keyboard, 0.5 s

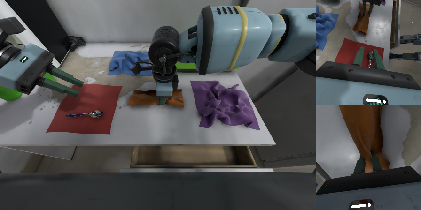R 18 358 256, 1 100 0, 0 0 100, 20. L -239 248 219, 70 71 0, 1 0 -100, 26. Base. Head 0 57. Camera 495, 0 84 54, 100 0 0

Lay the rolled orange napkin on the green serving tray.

R> f1 z3
